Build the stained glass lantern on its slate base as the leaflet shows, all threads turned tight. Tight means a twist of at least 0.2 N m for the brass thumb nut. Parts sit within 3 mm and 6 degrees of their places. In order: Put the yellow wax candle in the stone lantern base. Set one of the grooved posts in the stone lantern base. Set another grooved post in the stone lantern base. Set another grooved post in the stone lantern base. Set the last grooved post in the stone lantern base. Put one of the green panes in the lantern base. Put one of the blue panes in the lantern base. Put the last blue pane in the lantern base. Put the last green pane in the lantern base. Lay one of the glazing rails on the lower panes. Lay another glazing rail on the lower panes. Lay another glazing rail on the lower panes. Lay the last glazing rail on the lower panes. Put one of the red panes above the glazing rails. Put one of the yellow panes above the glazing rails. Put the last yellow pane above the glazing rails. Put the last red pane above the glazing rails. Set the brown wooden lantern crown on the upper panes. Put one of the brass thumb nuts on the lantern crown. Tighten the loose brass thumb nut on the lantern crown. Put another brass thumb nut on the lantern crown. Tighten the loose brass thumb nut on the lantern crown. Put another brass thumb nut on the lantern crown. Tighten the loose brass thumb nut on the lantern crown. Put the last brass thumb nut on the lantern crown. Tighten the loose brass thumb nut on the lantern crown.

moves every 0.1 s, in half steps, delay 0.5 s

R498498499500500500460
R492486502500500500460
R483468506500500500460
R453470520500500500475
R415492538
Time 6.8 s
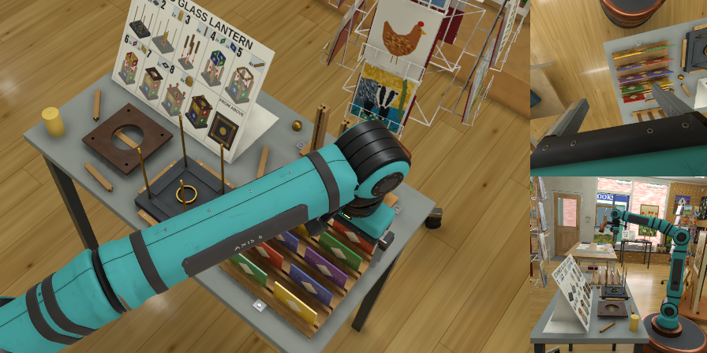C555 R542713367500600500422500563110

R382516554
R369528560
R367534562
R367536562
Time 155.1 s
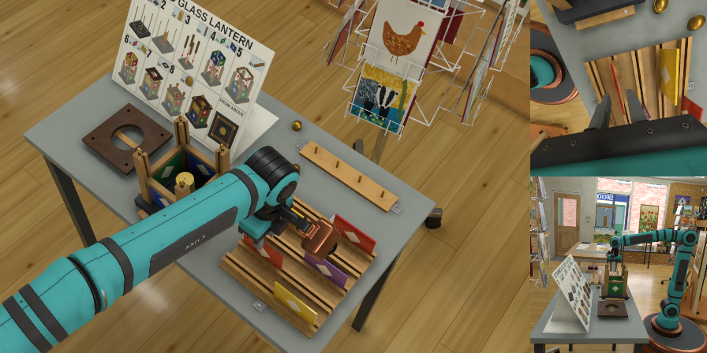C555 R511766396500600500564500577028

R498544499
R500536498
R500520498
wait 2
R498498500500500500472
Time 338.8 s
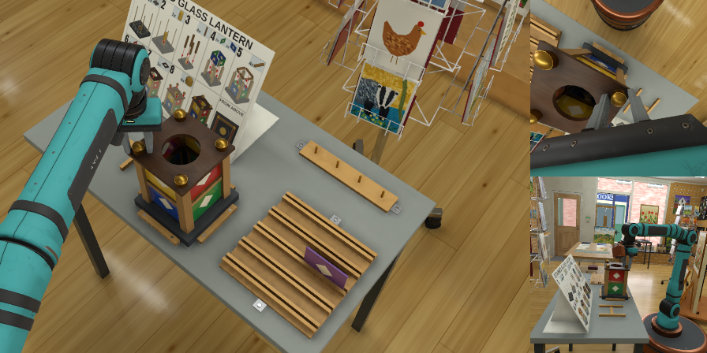C555 R447738431500600500404500473033

R500498498500374500500
R500498498498372500500
R500498498498372500500
R500498498500372498500
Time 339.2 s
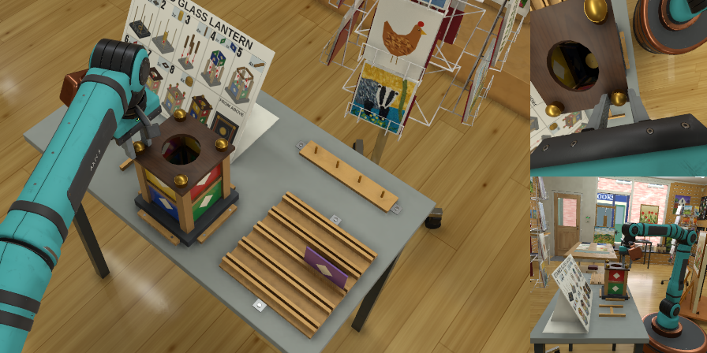C555 R447738431500600500454500411033

R500498498500374500500
R499498496500394500500
R500498498500436500500
R500498498500476498467
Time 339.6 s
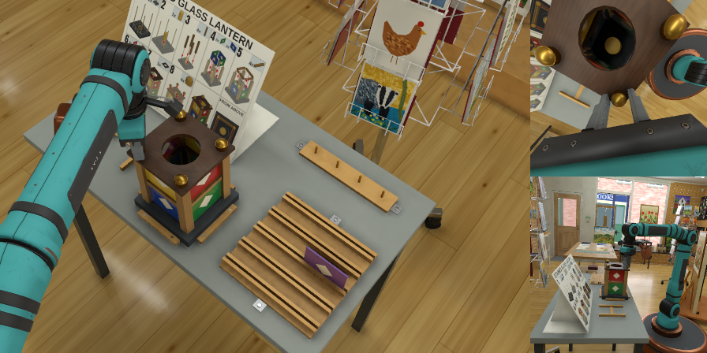C555 R447738431500600500532500405033

R500498498500496498500
hold
hold
hold
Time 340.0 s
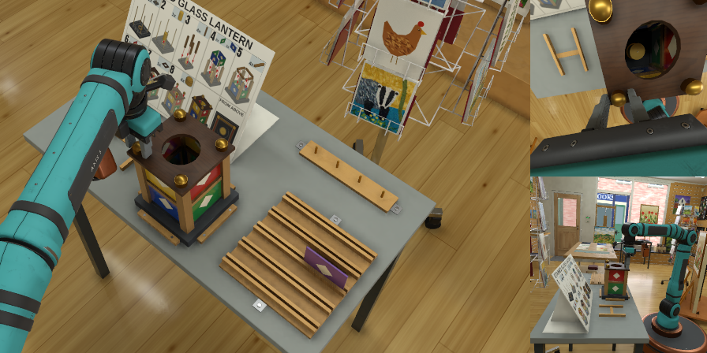C555 R447738431499600500588501452033

hold
R500498498500546500500
R500498498500592500500
R500498498500622500500
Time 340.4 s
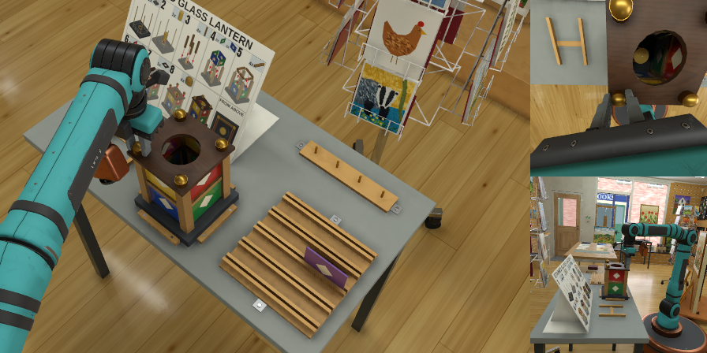C555 R447738431500600500590500457024

R500498498500626500500
R500498498500626500500
R500498498500628500500
R500498498502628500500
R500498498502628500500
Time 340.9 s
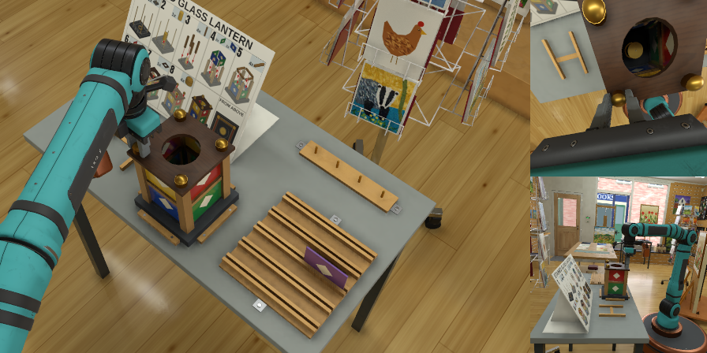C555 R447738431500600500562500422024

R500498498502628500500
R500498498502628500500
R500498500502626500500
R500498500502626500500
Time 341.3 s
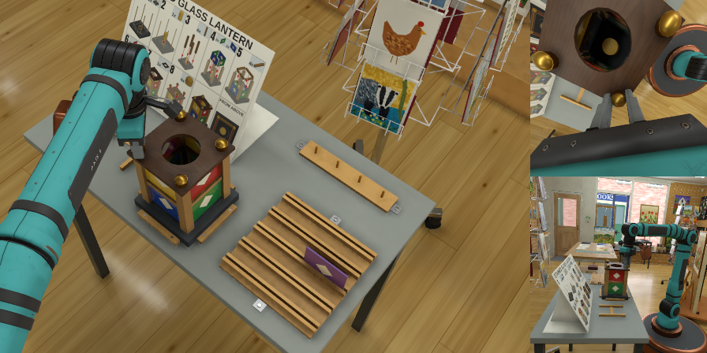C555 R447738431500600499486499401024

R500498500502628500500
R500498500502628500500
R500498500501628498500
R500498500501626498500
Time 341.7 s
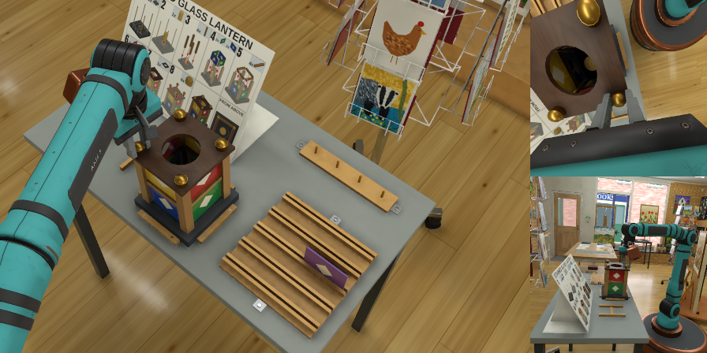C555 R447738431500600499418499443024

R500498500500628498500
R500498500500628500500
R500498500500628500500
R502498500501626498500
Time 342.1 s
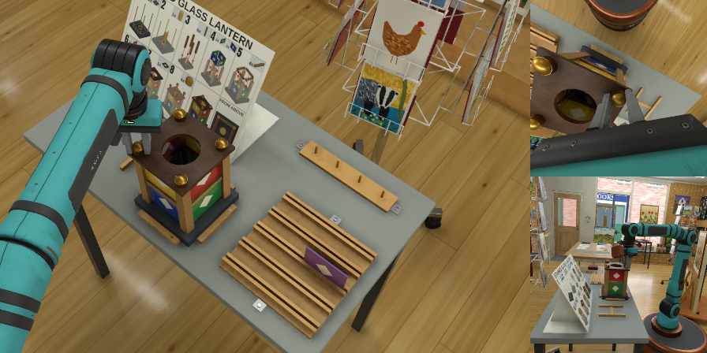C555 R446738431499600500402499520024

R502498500500626498500
R502498500500628498500
R501498498500628498500
R501498498500628498500
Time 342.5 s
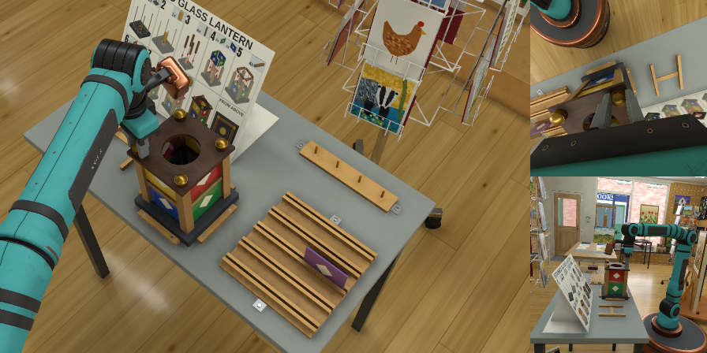C555 R446738431499600500448500585024

R501498498500628500500
R500498498500628500500
R500498498500626500500
R500498498500626500500
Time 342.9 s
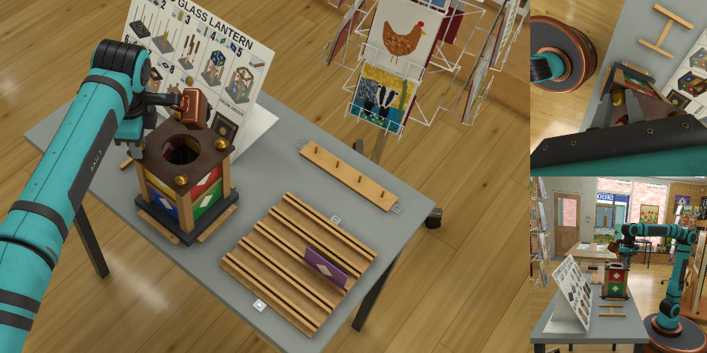C555 R446738431500600500526500597024

R501498498500606500500
R501498498500564500500
R501498498500526500510
R500498498500504500509
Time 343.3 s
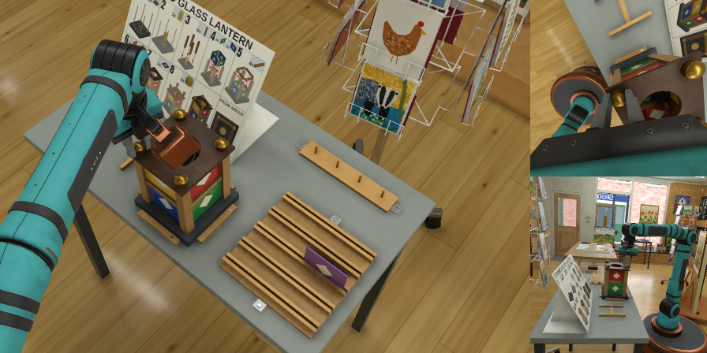C555 R446738431500600500588500547024

R500498498
hold
hold
hold
